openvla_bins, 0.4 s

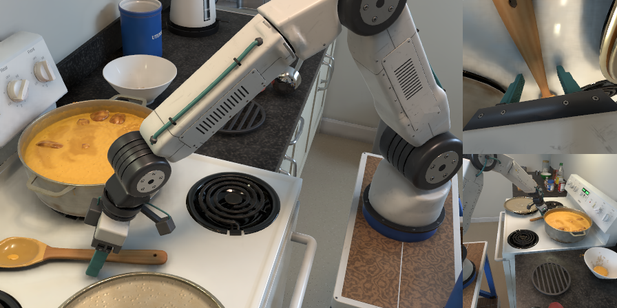R -240 178 949, -43 73 53, 2 60 -80, 66. Camera 735, 5 -80 -59

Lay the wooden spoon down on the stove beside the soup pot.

130 125 126 128 128 128 153
